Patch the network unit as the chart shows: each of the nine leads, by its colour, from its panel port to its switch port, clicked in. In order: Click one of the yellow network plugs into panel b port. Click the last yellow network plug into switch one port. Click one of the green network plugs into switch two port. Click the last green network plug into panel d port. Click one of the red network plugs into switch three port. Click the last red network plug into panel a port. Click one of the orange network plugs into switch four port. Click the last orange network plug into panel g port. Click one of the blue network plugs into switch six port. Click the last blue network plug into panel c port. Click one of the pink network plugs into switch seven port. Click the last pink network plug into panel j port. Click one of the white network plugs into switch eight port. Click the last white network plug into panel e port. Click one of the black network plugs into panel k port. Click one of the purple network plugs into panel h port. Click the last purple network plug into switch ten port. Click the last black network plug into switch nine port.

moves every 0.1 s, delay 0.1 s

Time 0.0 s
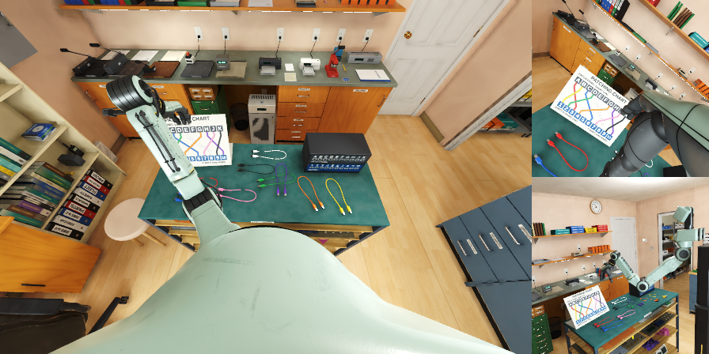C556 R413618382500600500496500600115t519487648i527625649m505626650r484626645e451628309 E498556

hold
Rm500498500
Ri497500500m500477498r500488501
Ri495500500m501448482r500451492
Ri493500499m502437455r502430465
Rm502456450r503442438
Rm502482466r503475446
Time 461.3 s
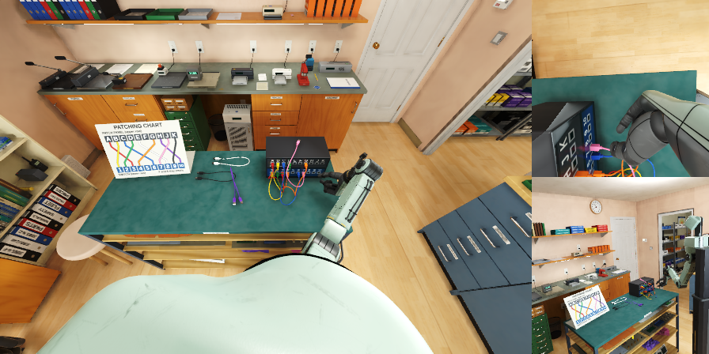C552 R569676387435547559541588475008t519537648i521576650m508552589r487548579e542647291 E530552

R490483514500497483500
R489482512500498482500
R488481510500499482500
R486480508500499483500
R485478507500498483500
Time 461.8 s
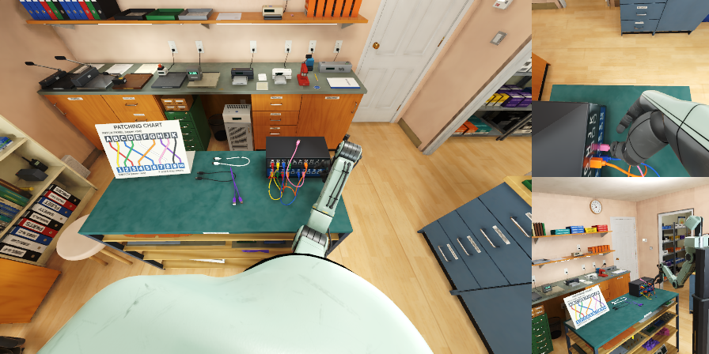C552 R565667394451567556569569477008t519537648i521576650m508552589r487548579e534647297 E530552

R484476506500498483500
R482476506500499483500
R480478509501500482500
R479480513501501482500
R478483519501503483500
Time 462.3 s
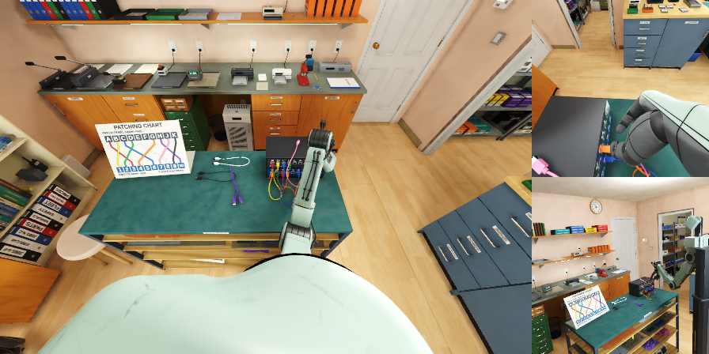C552 R557655398475580555588542479008t519537648i521576650m508552589r487548579e522648301 E530552

R476485525501504484500
R474489530501505484500
R474491532502505484500
R476492529502505486500
R480494524502504489500
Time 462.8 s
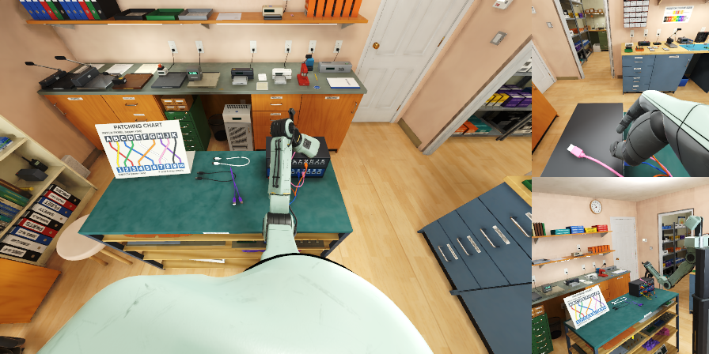C552 R545647411505582557595513472008t519537648i521576650m508552589r487548579e508642310 E530552

R485496518502503492500
R490497512501503494500
R495498506
hold
hold
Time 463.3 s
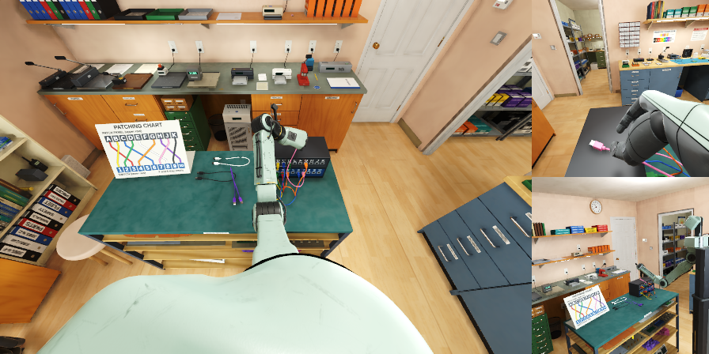C552 R538645420521579558594500467008t519537648i521576650m508552589r487548579e501637315 E530552

hold
hold
hold
R500501500
R501501500
hold
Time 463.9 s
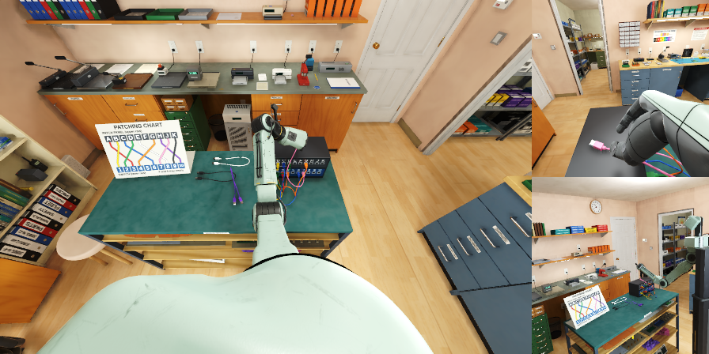C552 R538645420520579558594500467008t519537648i521576650m508552589r487548579e501637315 E530552

hold
hold
R501504505t501496501i500503500
R503508511500501500500
R505511516t500496500
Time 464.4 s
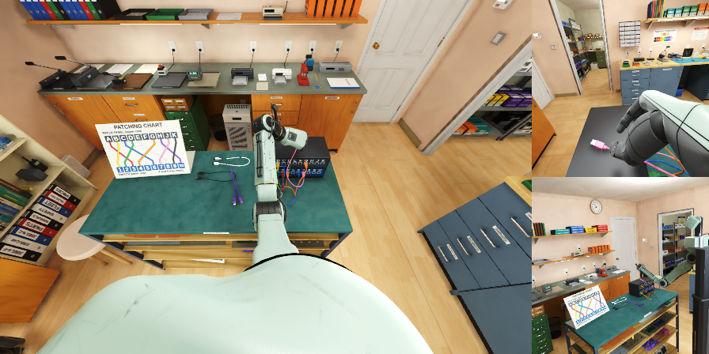C552 R539647422520579558594500467011t520535649i521577650m508552589r487548579e501637316 E530552

R506514519501501500500
R506518518500501500500
R505518516500501500500
R503515511
R502512506
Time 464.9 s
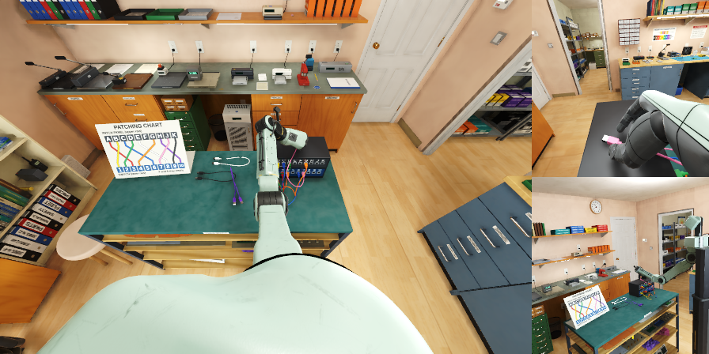C552 R542656431522579557593500465014t519532649i521579650m508552589r487548579e502630321 E530552

R501507502
hold
hold
Rt499504500i500496500
Rt499506500i500494500
Ri500494500
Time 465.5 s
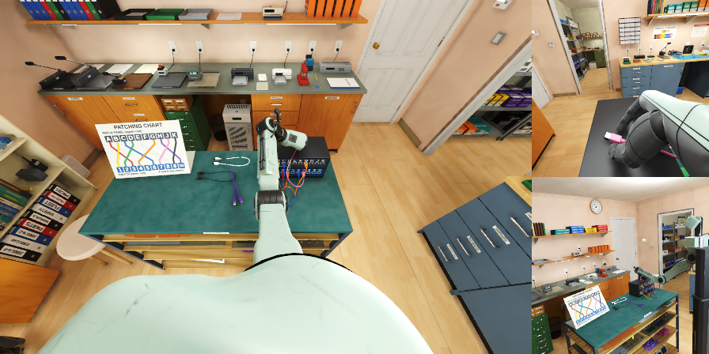C552 R542658433521579558594500465013t520533649i521578650m508552589r487548579e503630322 E530552

Rt500506500i501494500
Rt499506500i501494500
Rt499507500i501494500
Rt499508499i500494500
Rt499505498i500497499
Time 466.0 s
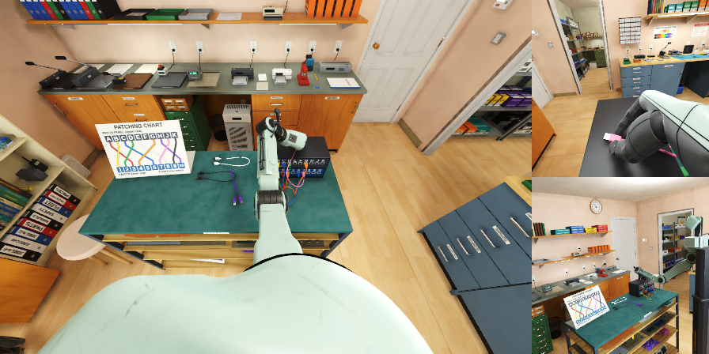C552 R542657433521579558594501465004t520537650i522569651m507552589r487548579e503630322 E530552

Rt499509497i501492497m500500499r500500499
Rt500513496i502488495m501500496r500500496
Rt500517495i502487495
Rm500500496r500500496
Rm500500496r500500497
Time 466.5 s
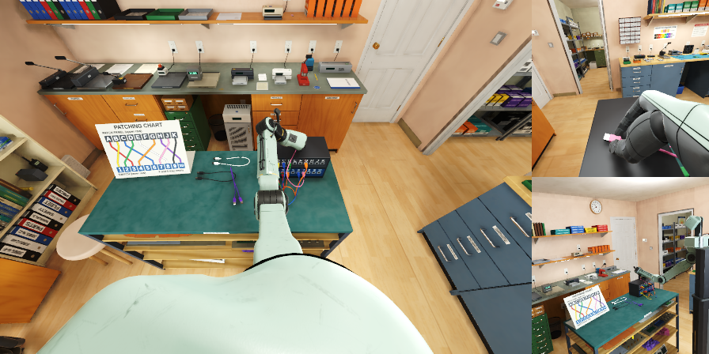C552 R542658433521579558594501465002t521538649i522566650m508552586r487548576e503630322 E530552

Rm500500496r500500497
Rm500500496r500501497
hold
Rm500500496r500501497
R501497500
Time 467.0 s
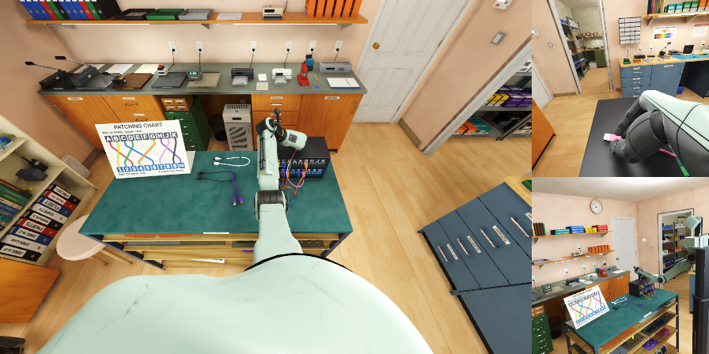C552 R542658433521579558594501465002t521539649i522567650m508553580r487549571e503630322 E530552

R501489500m500501497r500501497
R503482494500499500500t501513496i502489496
R508482483500497501500t501509498i501492498r500502499
R513488472500496501500t501508498i501493498
R517495466500495501500t501509498i501491497
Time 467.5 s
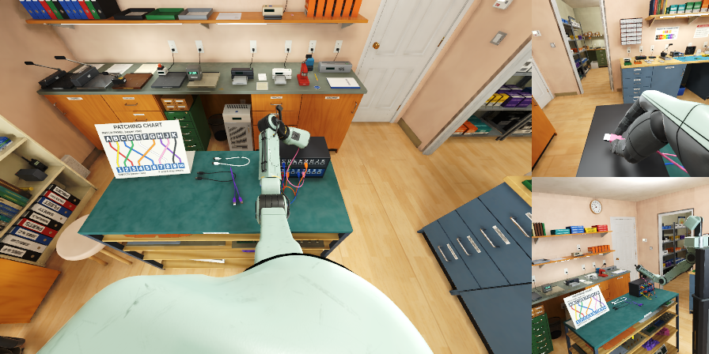C552 R544651427519579558595501468002t519540649i522568651m508554576r487551568e504632320 E530552

R519500463499494502500t501510497i502489496
R520501460499493502500t501512497i502488496
R521500456499493502500t502514496i502487495
R523500453499493503500t502515496i502486495
R524500453500492503500
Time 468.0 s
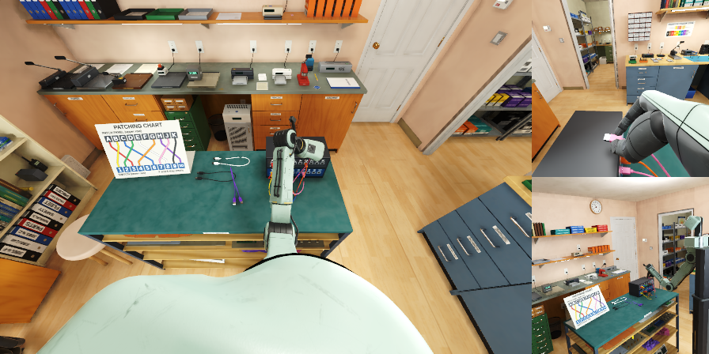C552 R555650405509580559598505480002t519540649i522567650m508554576r487552568e511648302 E530552

R524501452500492503500
R523503454499492502500
R518516467499494502500
R512530483499496502500
R506535498t502512496i502488496r500500499
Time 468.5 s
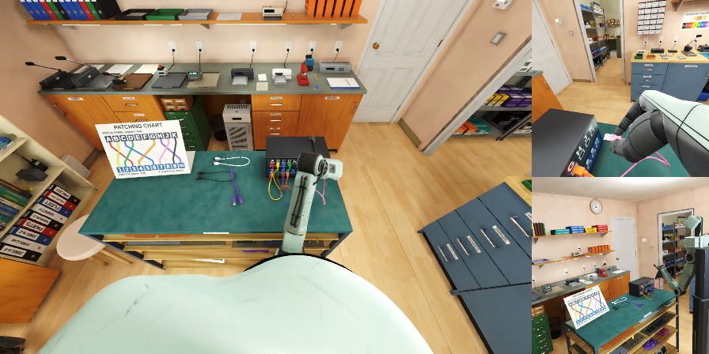C552 R565655383496580559599510493002t520540649i522568650m508554576r487552568e517659283 E530552

R502533509t502511497i502490497
R500526512t502512497i502488496
R500517510t502513496i502486495
R500509505t502514496
Rt502510497i502490496
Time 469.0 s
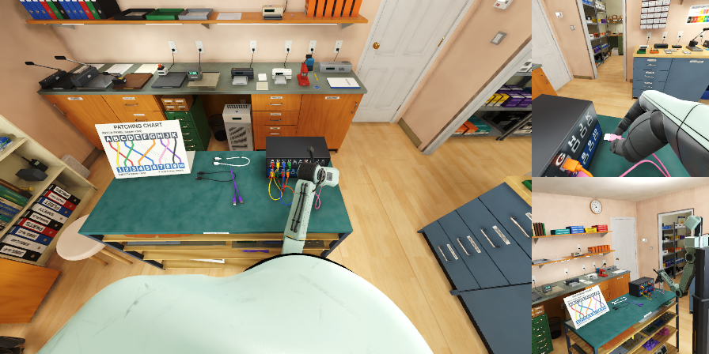C552 R566669387495581559599510494002t520540649i522568650m508554576r487552567e516661277 E530552

Rt501507498i501493498r500500501
Rm500500501
Rr500499502
R500500501m500500502
R500499507501501499500
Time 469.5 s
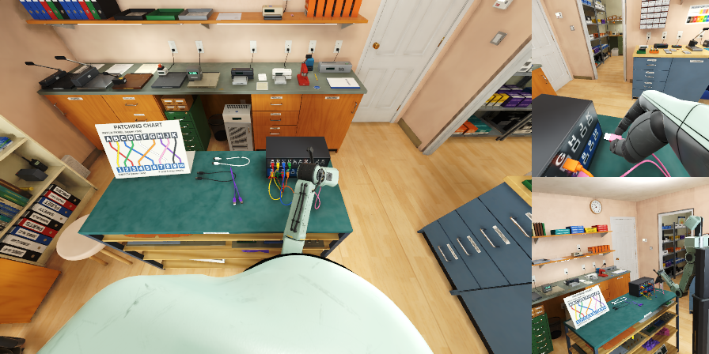C552 R566670387496581559599510494002t520540649i522568651m508554577r487551569e516661277 E530552

R499499514501502499500
R498499519501504499500
R498499522501504499500
R498499520
R499500513500501500500
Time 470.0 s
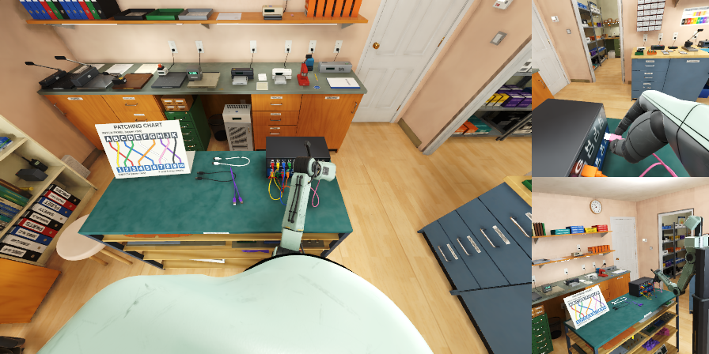C552 R566669396500580560599508489002t520540649i522568651m508554578r487551569e516658284 E530552

R500500506t501507499r500500501
hold
hold
Rt501507498
hold
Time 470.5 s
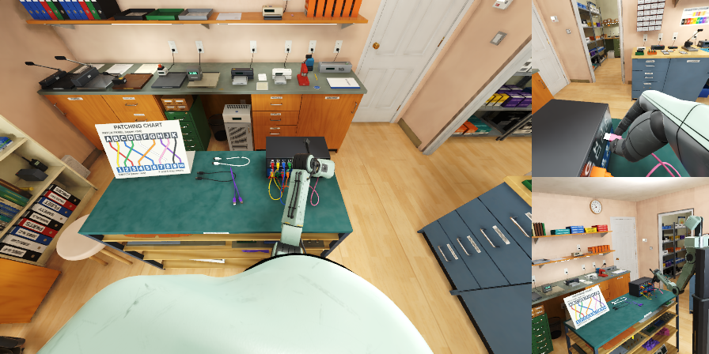C552 R566669399500580560599508489002t520540649i522568651m508554578r487551570e516657287 E530552

hold
hold
hold
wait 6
R500500501
R500500503
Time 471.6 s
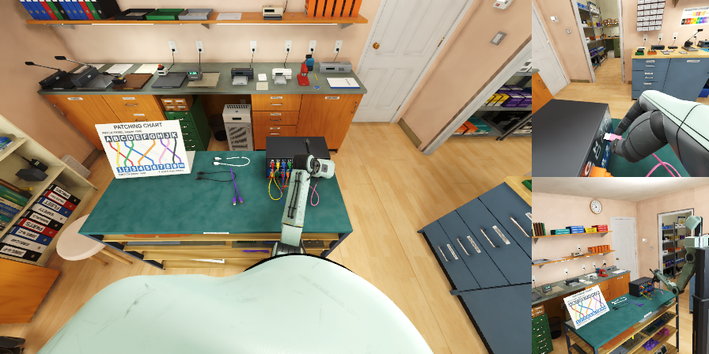C552 R566669399500580560599508489002t520540649i522568651m508554578r487551570e516657287 E530552

R500499503
R500499503
R499500503
R499501504i502491497
R499502505t502508498i502489497m500500499r500500499
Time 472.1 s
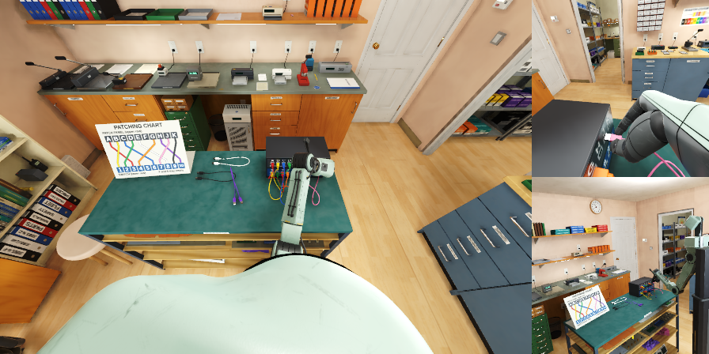C552 R566669400500580560599508488002t519540649i522568651m508554578r487551570e516656289 E530552

R499502506t503510497i502488496
Rt504511497i502487495m500500498r500501498
Rt500508498i501494498
Rt499507498i500496499
Rt498497501i499505502m500499513r500497512
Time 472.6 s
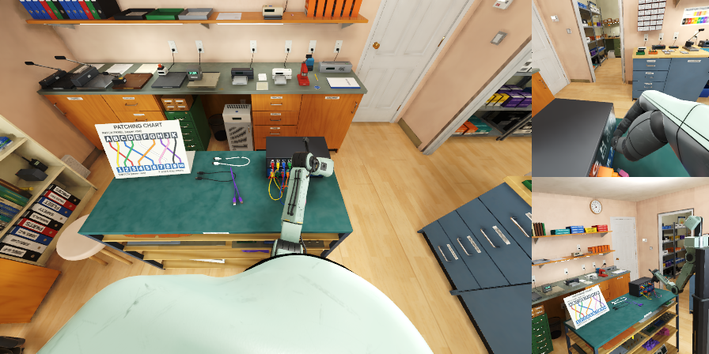C552 R566670401500580560599508488000t521546648i523561649m508554576r487552568e516656289 E530552

Rt499500501i499501501
Rt500502501i500500501
hold
Rt500505500
R501500495t500497500i499505500
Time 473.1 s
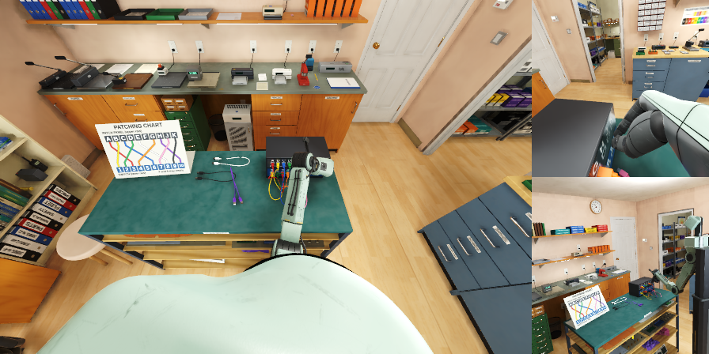C552 R566670401500580560599508489000t520547649i522563651m508553589r487549580e516656289 E530552

R502500489t500493500i498512501
R503501481t500490500i499512500
R503501474501500500500t500489500i499511499
R503509473503501498500t500492500
R502524477505501496500
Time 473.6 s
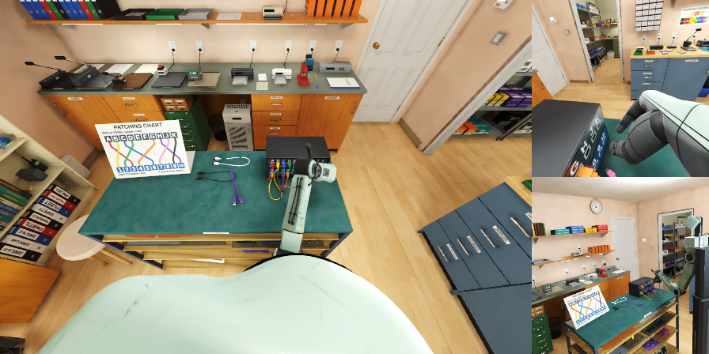C552 R567670392501579561599508488010t520536649i521577650m508553589r487549580e516659282 E530552

R500533485506502495500
R499533492506502495500
R499528497506502496500
R499521498504501497500
R499513498502501497500
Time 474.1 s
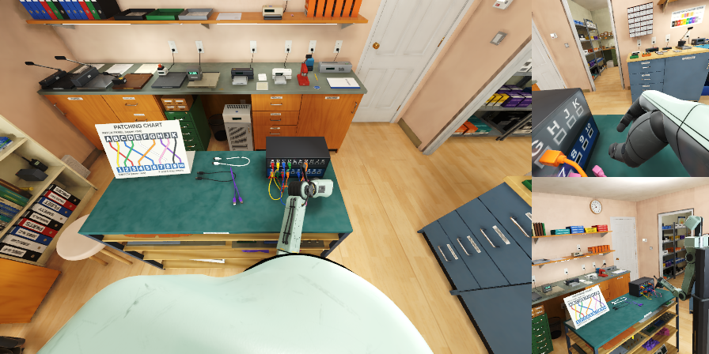C552 R567686387509572569599501486014t519533649i521579650m508553590r487549580e512664267 E530552

R500505499
R500501500501500500500
hold
hold
R501501502498500502500t500502500i500501500
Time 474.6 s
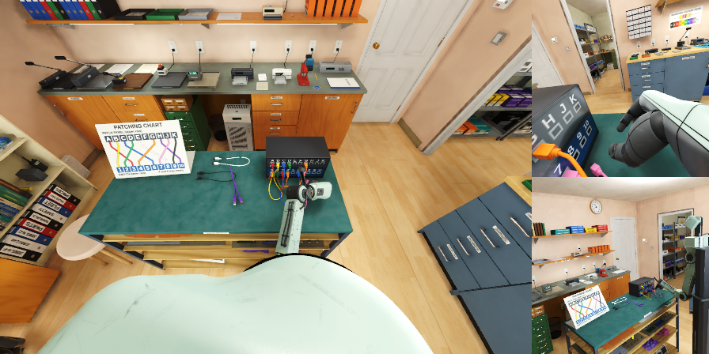C552 R567688386511570570599500485014t519533649i521579650m508553590r487549580e511665265 E530552

R502501504496499504500t500506499i500497500m500500499r500500499
R502501506494499506500t500501500i500500501m499500500r500499500
R502501508492499508500t500501500i500499500
R503502511490499509500t500498500m500500501
R505502512489498510500
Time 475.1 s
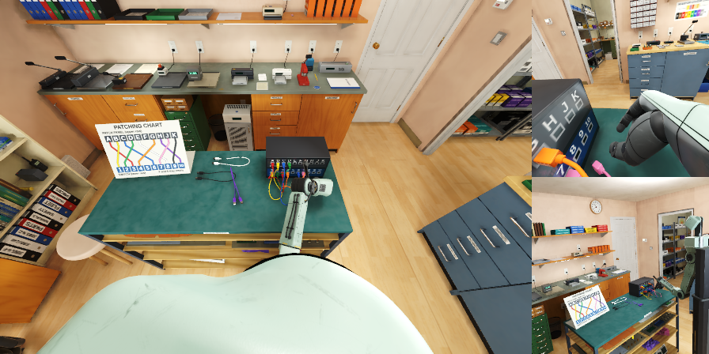C552 R568689389502578563599509486010t519536649i521578650m507553589r487548580e513663272 E530552

R505502512489498511500r500501500
R503503511489498511500
R497504511491499509500
R490505510493499506500
R486505507496499503500
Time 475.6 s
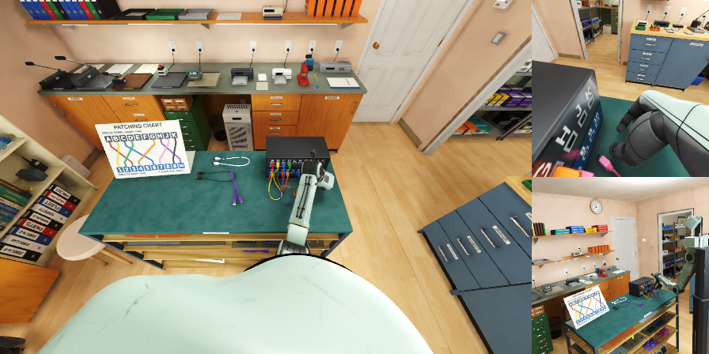C552 R567692395485587547596524486011t519535649i521578650m508553590r487549580e520656288 E530552

R484505505
R486505502
R489503500
R490504500
R492506501
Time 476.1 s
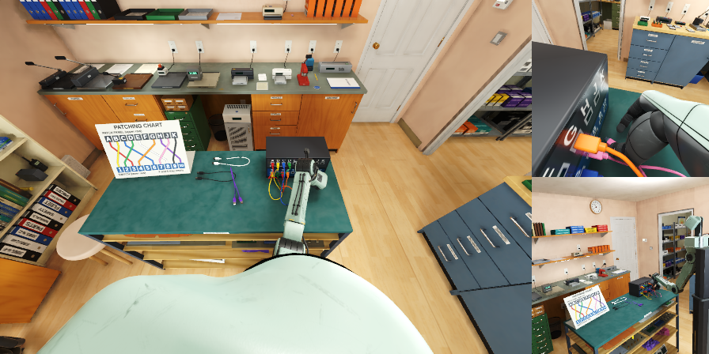C552 R560694397483588545596526486011t519535648i521578650m508553590r487549580e518655290 E530552

R494506502
R496506502
R499506503
R501506503
R501504503t500498501
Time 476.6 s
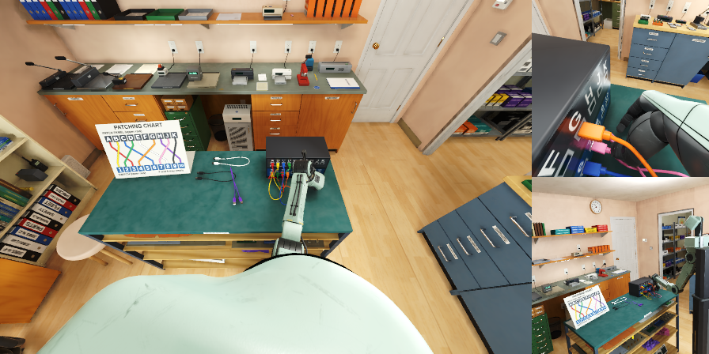C552 R558697398483588545596526486010t519536648i521578650m508553590r487549580e517655290 E530552

Rt500497501
hold
hold
hold
hold
R502496499
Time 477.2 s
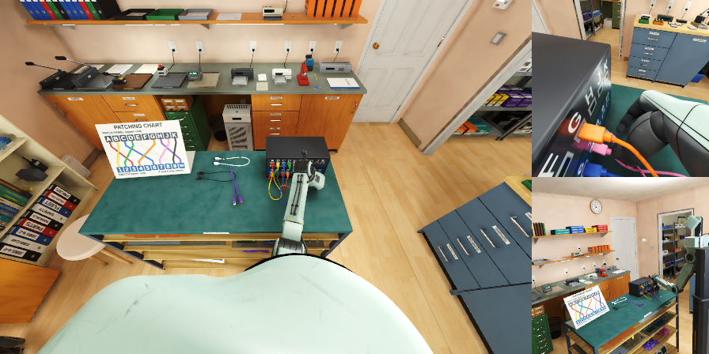C552 R558697398482588545596526486012t519534649i521578650m508553590r487549580e517655290 E530552

R506490496t501499500
R509489495502501497500
R511490493505501495500
R508492490508502492500t500501500
R503494488511502489500
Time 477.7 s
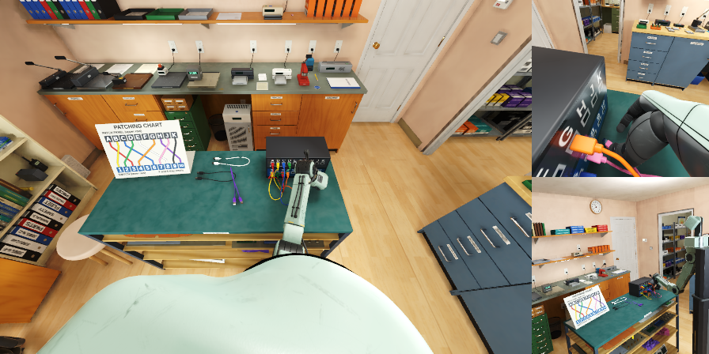C552 R562693396486587548596523487013t519534649i521578650m508553590r487549580e517656287 E530552

R500494488512502488500
R500494488511502489500
R500495490510501491500
R501497492508501492500
R501498494507501493500
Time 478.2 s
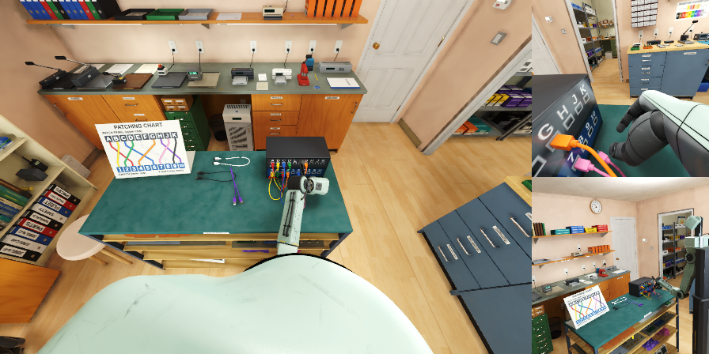C552 R564689390504576564599506486012t519535649i521578650m508553590r487549580e512663272 E530552

R500499495505501495500
R499499497
hold
hold
hold
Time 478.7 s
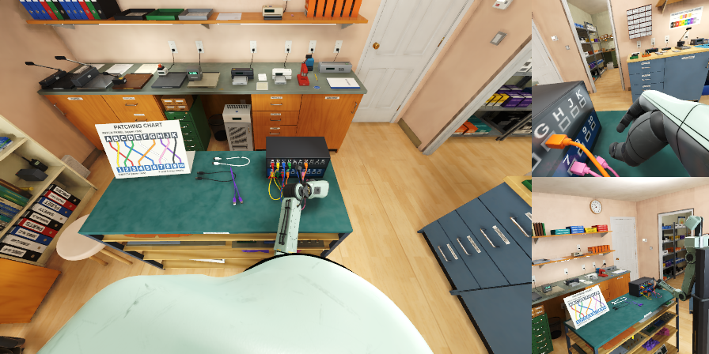C552 R564688388510571570599500485012t519535649i521578650m508553590r487549580e510664267 E530552

R501500501501500503500t500503500i500498500
R502500500501500506500t500503499i500499500
R502501500500499509500t500507498i500495499m500500498r500500498
R503502500500499511500t500501500i500498500m500499500r500499500
R504503500501500514500t500501500i500499500m500499500
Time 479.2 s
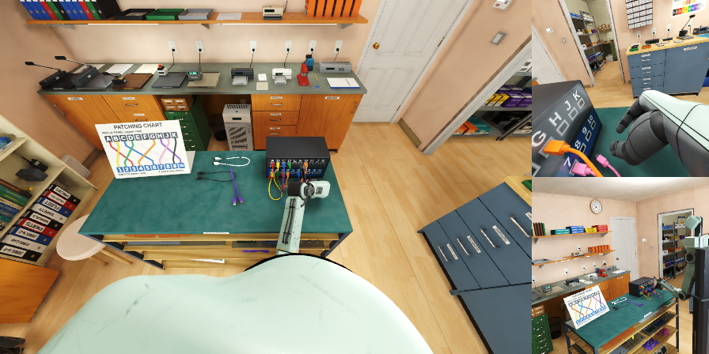C552 R565688388502571570598511486005t520540648i521575649m508553589r487549579e512664267 E530552

R504503500501500516500t501504499i501495499m500500498r500500498
R504503500501499517500t500499500i500501500m500501500r500501500
R504503500501499518500t500502499i500497499m500501500r500501499
R504504500501499518500t499496501i499502501m500500502r500500502
R504504500501499518500t500501500i500499500m500500501r500500501
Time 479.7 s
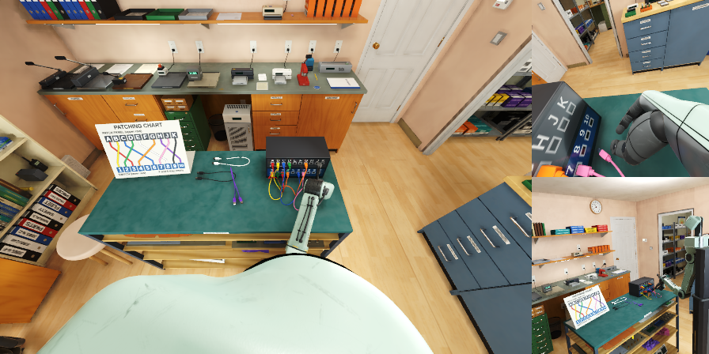C552 R566690389480566572590541487003t520541647i521573649m508553589r487549579e516663270 E530552

R504503500501499517500t501505499i501495499m500500497r500500498
R504503499501499517500t500498501i500501501m499500500r500499500
R504504500501499518500i499503501m500500501r500500501
R504504500500500518500i499504501m500500502
R504504500500500517500
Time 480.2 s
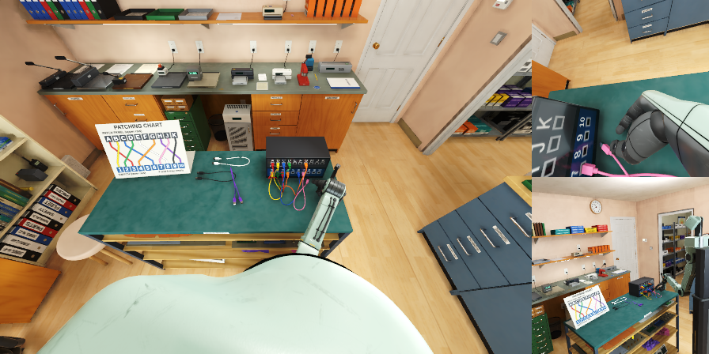C552 R567692389458554573571570490006t519538649i521574650m508553589r487548580e523661274 E530552

R504504500501499516500
R503504500501499514500
R503503500501499511500
R502502499500499509500
R501501500500500506500
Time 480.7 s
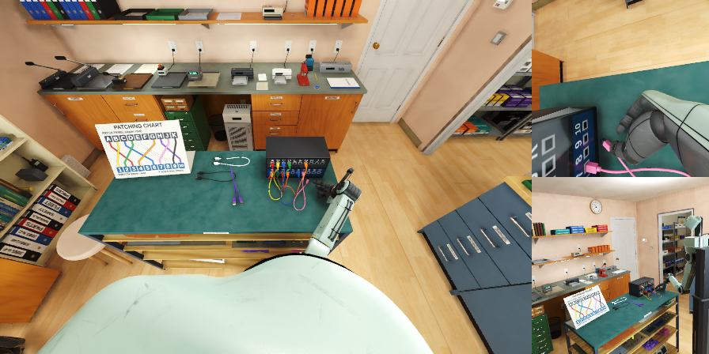C552 R568693389444539573550586492007t519537649i521575650m508553590r487549580e530658278 E530552

R501501500500500503500
R500501500500500501500
hold
hold
R496500500499502499500t500502500i500499500
R492500500499504498500
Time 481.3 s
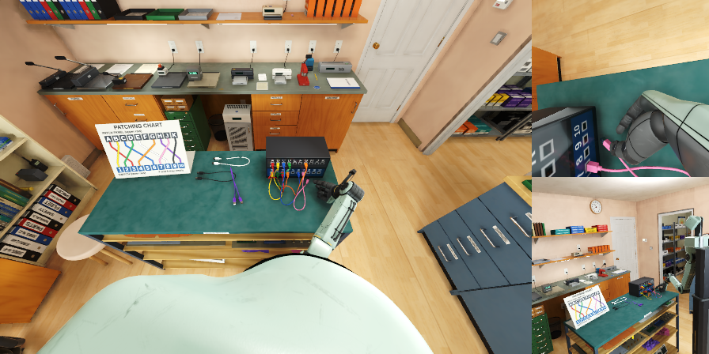C552 R568693389443537573546588492007t519537649i521575650m508553590r487549580e532657278 E530552

R488501501498505497500
R486501501498506497500
R486500501498507497500
R486501501498507497500
R485503502499505497500
